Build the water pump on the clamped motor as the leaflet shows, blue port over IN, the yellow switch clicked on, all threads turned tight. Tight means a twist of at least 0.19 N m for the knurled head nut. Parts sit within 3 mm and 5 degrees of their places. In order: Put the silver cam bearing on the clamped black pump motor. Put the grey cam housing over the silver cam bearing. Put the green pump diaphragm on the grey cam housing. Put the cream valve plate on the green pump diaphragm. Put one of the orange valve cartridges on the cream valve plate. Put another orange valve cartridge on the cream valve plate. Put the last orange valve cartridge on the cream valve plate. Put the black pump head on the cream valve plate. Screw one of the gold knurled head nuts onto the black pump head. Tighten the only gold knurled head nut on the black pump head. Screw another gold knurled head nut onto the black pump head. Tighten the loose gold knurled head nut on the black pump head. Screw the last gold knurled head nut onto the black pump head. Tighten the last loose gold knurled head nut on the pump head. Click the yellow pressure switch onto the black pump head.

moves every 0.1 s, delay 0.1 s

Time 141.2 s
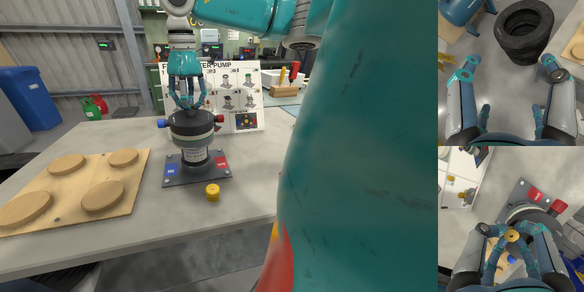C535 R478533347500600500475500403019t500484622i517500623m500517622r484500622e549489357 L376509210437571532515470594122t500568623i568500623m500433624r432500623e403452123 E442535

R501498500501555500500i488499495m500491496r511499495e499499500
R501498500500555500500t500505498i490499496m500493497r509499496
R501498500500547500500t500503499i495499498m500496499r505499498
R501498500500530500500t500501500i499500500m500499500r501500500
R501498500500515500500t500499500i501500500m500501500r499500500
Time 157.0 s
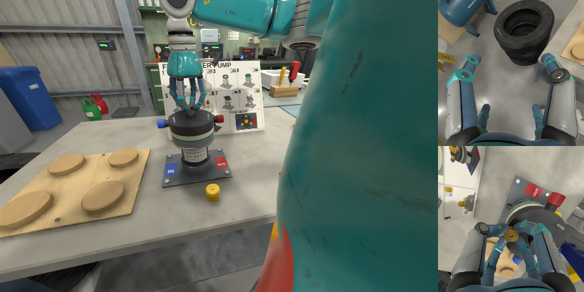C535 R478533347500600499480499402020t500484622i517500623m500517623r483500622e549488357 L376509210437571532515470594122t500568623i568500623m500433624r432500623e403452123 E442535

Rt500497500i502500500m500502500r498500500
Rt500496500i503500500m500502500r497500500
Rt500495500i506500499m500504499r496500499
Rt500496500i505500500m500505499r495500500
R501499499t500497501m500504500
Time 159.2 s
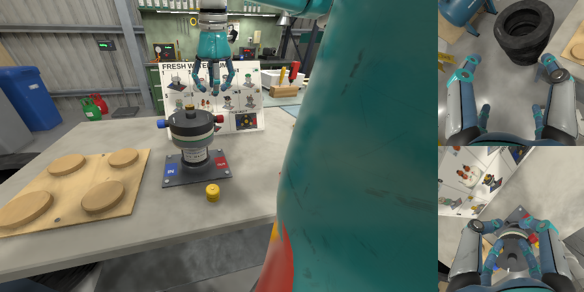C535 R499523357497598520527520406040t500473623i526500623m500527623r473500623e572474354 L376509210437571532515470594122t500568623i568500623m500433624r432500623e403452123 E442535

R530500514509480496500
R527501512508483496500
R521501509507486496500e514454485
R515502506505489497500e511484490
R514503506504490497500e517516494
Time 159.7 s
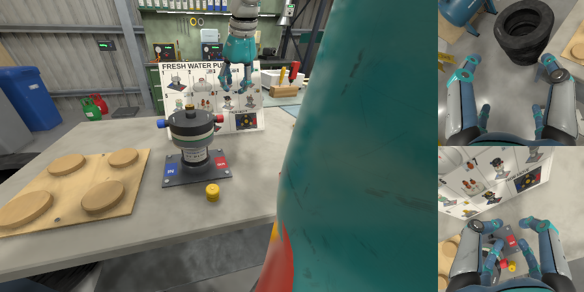C535 R511524363496594533556530422040t500473623i526500623m500527623r473500623e584454347 L376509210437571533515470594122t500568623i568500623m500433624r432500623e403452123 E442535

R517503507504491497500e522529493
R519503508505490496500
R526506511508485494500
R534510515510479492500
R542514518509475488500
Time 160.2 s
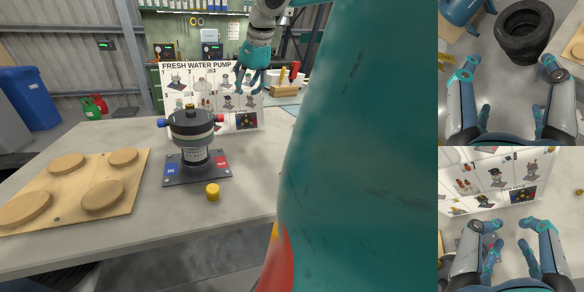C535 R524527369494590543577532445040t500473623i526500623m500527623r473500623e599470338 L376508210437571533515470594122t500568623i568500623m500433624r432500623e404452123 E442535

R544516520507473486500
R543516520502473486500e527512470
R542517520497474485500e521516474
R539518519494474486500e514521479
R537518518491474487500e508517486
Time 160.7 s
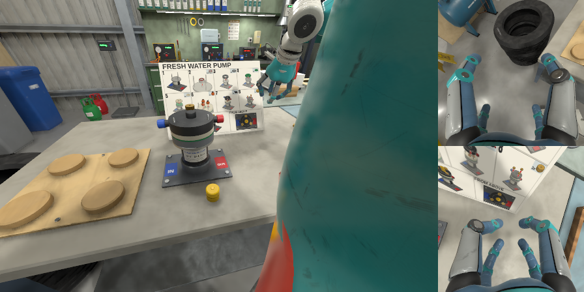C535 R547537380495591541599510491040t500473623i526500623m500527623r473500623e612480323 L376509210437571532515470594122t500568623i568500623m500433624r432500623e403452123 E442535

R536517518490475489500e504503494
R535516518491475490500e501503498
R535517517490474490500e498504502
R535518517490474492500
R535516518490474493500
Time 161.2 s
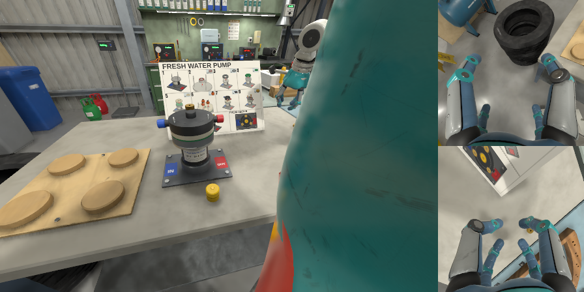C535 R566548390497598522592495538040t500473623i526500623m500527623r473500623e612482323 L376509210437571533515470594122t500568623i568500623m500433624r432500623e403452123 E442535

R536516517490473494500
R536516517490473495500
R534517517490474496500
R526520514492480497500
R518522509494486498500
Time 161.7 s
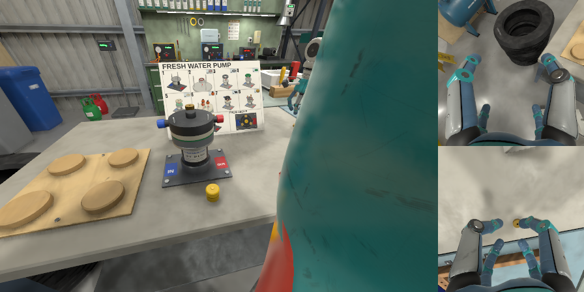C535 R584558399499600503565499576040t500473623i526500623m500527623r473500623e605483331 L376509210437571533515470594122t500568623i568500623m500433624r432500623e403452123 E442535

R510520504497493499500
R504515501
R501507500
hold
hold
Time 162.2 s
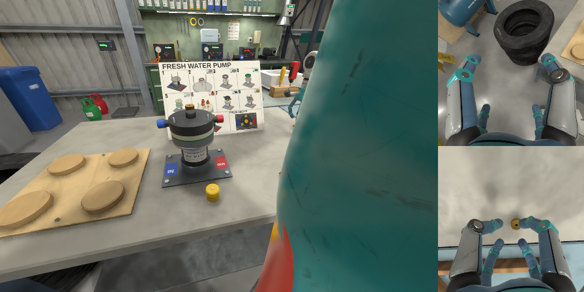C535 R587565400500600500561500580040t500473623i526500623m500527623r473500623e602488333 L376509210437571532515470594122t500568623i568500623m500433624r432500623e403452123 E442535

hold
hold
R502504504
R504509507
R503514507
R502518505
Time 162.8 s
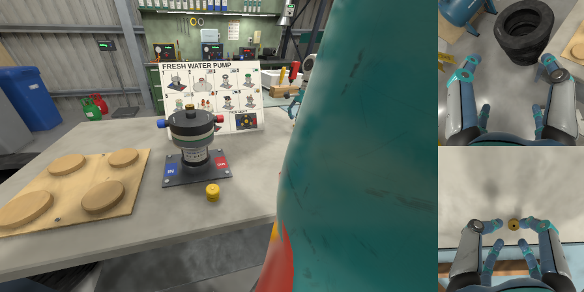C535 R588568402500600500561500580040t500473623i526500623m500527623r473500623e600490334 L376509210437571533515470594122t500568623i568500623m500433624r432500623e403452123 E442535

R501517502
R501514501
R501507500
hold
hold
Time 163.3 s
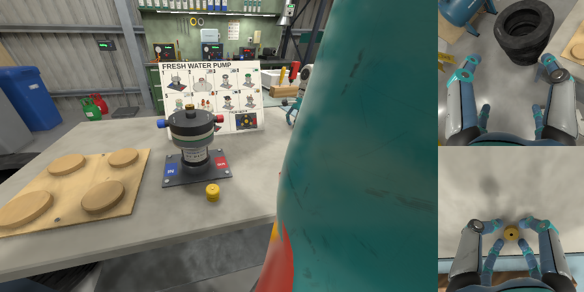C535 R588576403500600500560500580040t500473623i526500623m500527623r473500623e596496336 L376509210437571532515470594122t500568623i568500623m500433624r432500623e403452123 E442535

Rt500504500i496500500m500496500r503500500
Rt500512500i488500500m500488500r511500500
R500499500i489500500
Rt500505500i495500500m500495500r509500500
hold
Rt500504498i494500497m500493497r503500498
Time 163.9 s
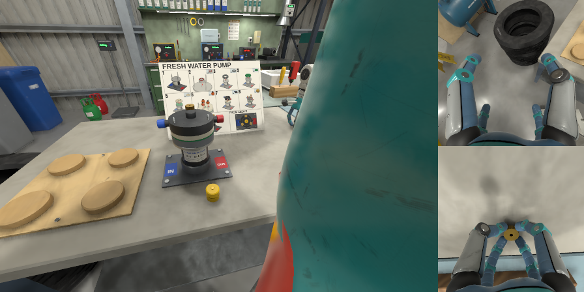C535 R588576403500600500561500580023t500482624i519500624m500519624r482500623e596496336 L376509210437571532515470594122t500568623i568500623m500433624r432500623e403452123 E442535

Rt500510495i485500493m500485493r510500494
Rt500512495i482500492m500483492r513500493
Rt500511495i484500492
hold
Rr513500494
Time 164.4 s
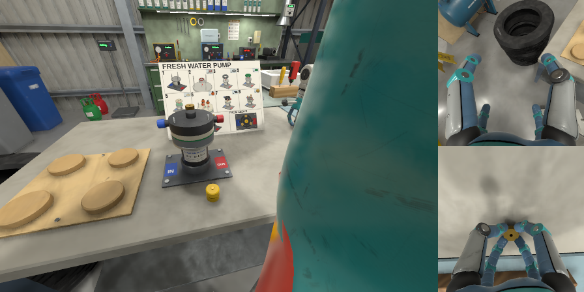C535 R588576403500600500561500580020t500484623i517500623m500517623r483500622e596496336 L376509210437571532515470594122t500568623i568500623m500433624r432500623e403452123 E442535

Rt500511494i484500492m500484492
hold
R500497500t500512494i483500491m500483491r514500493
R500492500r515500493
R500484500500499500500m500482491
R497472497500497500500t500512494i482500491
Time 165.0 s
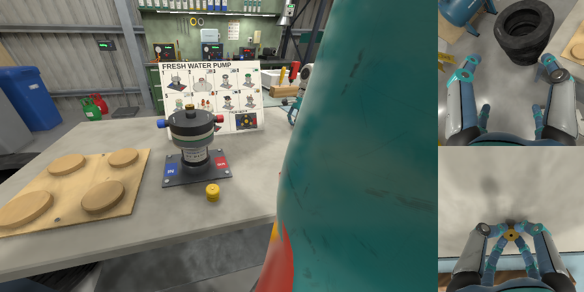C535 R588574403500600500560500580020t500484623i517500623m500517623r484500622e597493335 L376509210437571532515470594122t500568623i568500623m500433624r432500623e403452123 E442535

R492462494500493500500r515500492
R481461486500485500500
R470466478500477500500
R465469474499473500500t500513494i481500490m501481490r516500492e513476491
R464469473499472500500t500514492i479500488m501479488r518500490e510480492
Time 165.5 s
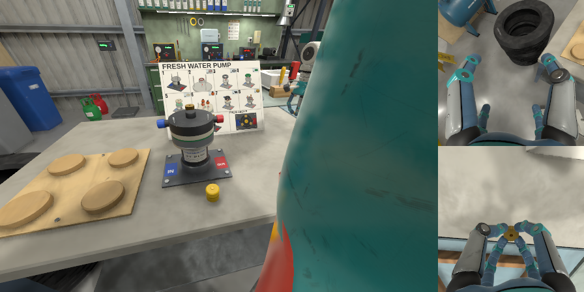C535 R578555395500600501536499593019t500484623i516500623m500517623r484500622e606478332 L376509210437571532515470594122t500568623i568500623m500433624r432500623e403452123 E442535

R463470473500472500500e507484494
R463472472499472500500e503488498
R462473472499472501500e502498498
R462474472499472501500e500502500
R462475471499472500500
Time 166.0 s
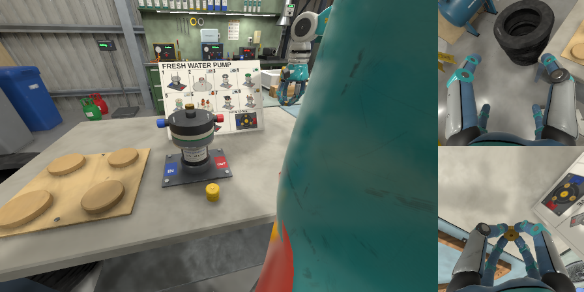C535 R557539380500600500483500599019t500484623i516500623m500517623r484500622e608473330 L376509210437571532515470594122t500568623i568500623m500433624r432500623e403452123 E442535

R461476471500472500500
R460477471500472500500
R459479470499473500500
R459482470499473500500
R459483469499472500500
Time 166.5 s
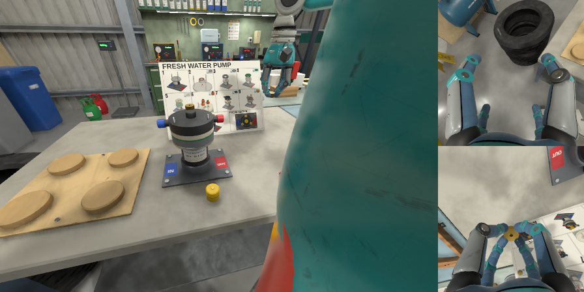C535 R535528364500600500435500576019t500484622i516500623m500517623r484500622e600466337 L376509210437571532515470594122t500568623i568500623m500433624r432500623e403452123 E442535

R458484469499472501500
R458485469500472501500
R458487469500472500500
R458489468499472500500
R457491468499473501500e441444501
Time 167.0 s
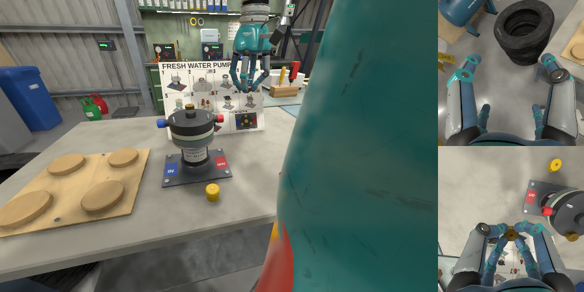C535 R512520346501600500405501532019t500484622i516500623m500517623r484500622e578443345 L376509210437571532515470594122t500568623i568500623m500433624r432500623e403452123 E442535

R458493469500473501500e441457497
R463497472499476501500e447471496
R470499477499481501500e458482495
R481504486499488501500
R492508493500494501500
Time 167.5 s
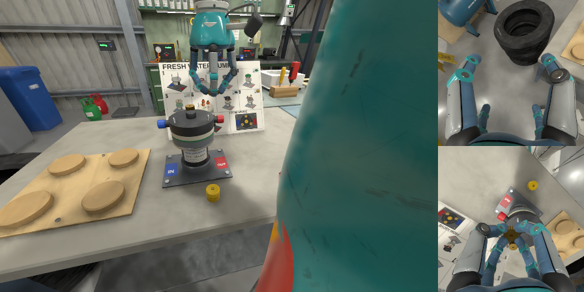C535 R493519332500600500401500489019t500484622i516500623m500517623r484500622e553428343 L376509210437571532515470594122t500568623i568500623m500433624r432500623e403452123 E442535

R498506498
hold
hold
Rm501479489
Rt500514493m501479489
Rm501479489
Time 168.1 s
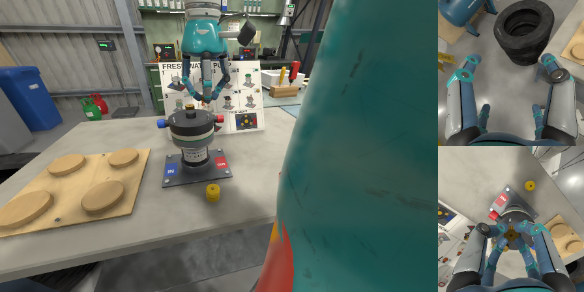C535 R492522331500600500401500486019t500484623i516500623m500517623r484500622e551428343 L376509210437571532515470594122t500568623i568500623m500433624r432500623e403452123 E442535

Rm501479488
Rm501479488
Rm501479488
Rm501479488
R501499499m501479488
R501504500m501479488
R502511501500499500500m501479488
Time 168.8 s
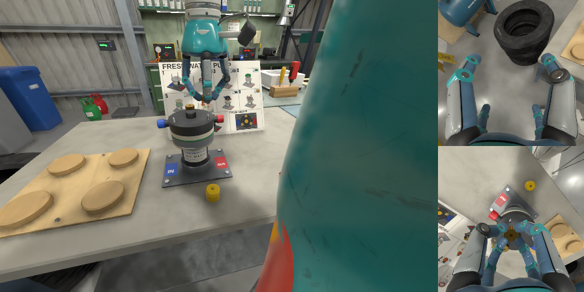C535 R492522331500600500401500486019t500484623i516500623m500517623r484500622e550428343 L376509210437571532515470594122t500568623i568500623m500433624r432500623e403452123 E442535

R502516501m501479488
R501517500m502479488
R500513500m502479489
R500509500m502479489
R501507499m502479489
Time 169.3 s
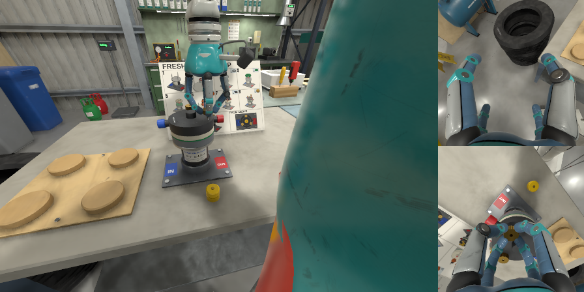C535 R492530332500600500401500485019t500484623i516500623m500517623r484500622e546429344 L376509210437571532515470594122t500568623i568500623m500433624r432500623e403452123 E442535

R501506499m502479488
Rm502480488
R501501499i480499489m502480489r518499491
Ri480499489m502480489
Ri480499489m502480489
R501501499499504500500i480499489m502480489r518499490
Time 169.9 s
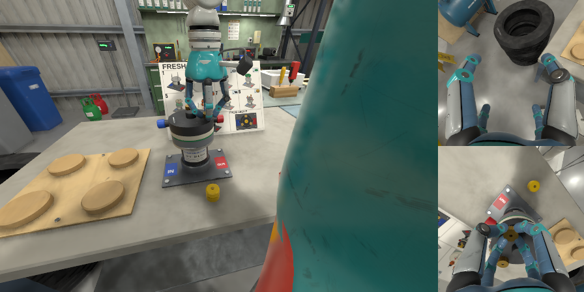C535 R492532332500600500401500485019t500484623i516500622m500516623r483500622e544430344 L376509210437571532515470594122t500568623i568500623m500433624r432500623e403452123 E442535

R501501499499523500500i480499489m502480489r518499490
R501501499500543500500i480499489m502480489r518499490
R501501499500553500500i480499489m502480489r518499490
R501501500500555500500i480499489m502480489r518499490
R501501500500555500500i480499489m502480489r518499490e500502502
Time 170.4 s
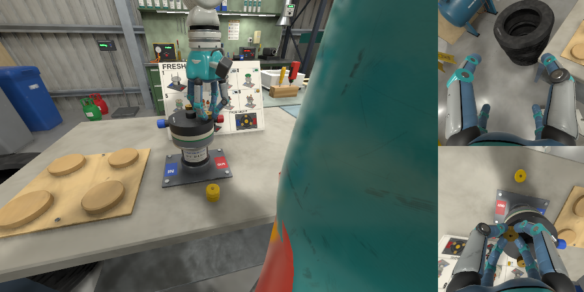C535 R492532332500600500412500548019t500484623i516500622m500516623r484500622e543428343 L376509210437571532515470594122t500568623i568500623m500433624r432500623e403452123 E442535

R501501499500555500500t500515492i480499489m502480489r518499491
R502501500500556501500i480499489m501480489r518499490e498500499
R501501499500555500500i480499489m501480489r518499491e501503502
R502501499500555500500i480499489m501480489r518499491
R502501500500556501500i480499489m501480489r518499490
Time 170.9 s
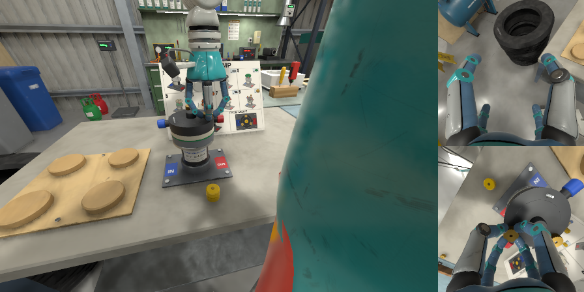C535 R492532332500600500496500600019t500485623i516500622m500517623r484500622e543428343 L376509210437571532515470594122t500568623i568500623m500433624r432500623e403452123 E442535

R502501499500556500500t500514492i480499489m501480489r518499490e499501500
R502501499500555500500i480499489m501480489r518499491e502505503
R502501500500555501500i480499489m501480489r518499491
R502501499500555500500i480499489m501480489r518499491e498500500
R502501499499556500500i480499489m501480489r518499490e500502502
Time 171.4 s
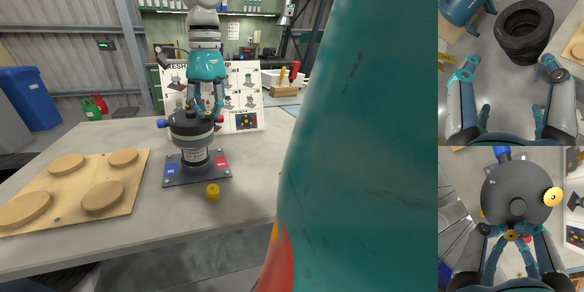C535 R492532332500600501589500546019t500484622i516500623m500516623r484500622e542428343 L376509210437571533515470594122t500568623i568500623m500433624r432500623e403452123 E442535

R502501499499556500500i480499489m501480489r517499491
R502501499500555500500i480499489m501480489r517499491e498500500
R502501499500555500500i480499489m501480489r518499491e501504502
R502501499500555500500i480499489m501480489r518499491
R502501499500556500500i480499489m501480489r517499491e498500500
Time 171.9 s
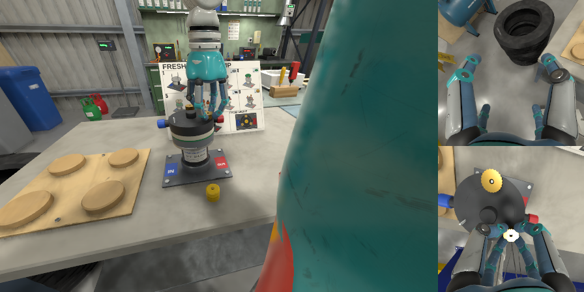C535 R492532332500600500585500447019t500484623i516500622m500516622r484500622e542428342 L376509210437571532515470594122t500568623i568500623m500433624r432500623e403452123 E442535

R501501499500556500500i480499489m501480489r518499490e501503502
R501500499500555501500i480499489m501480489r518499490
R501500499500555500500i480499489m501480489r518499491e497499499
R501501499500555500500i480499489m502480489r518499491e500502502
R501501499500555501500i480499489m502480489r518499491
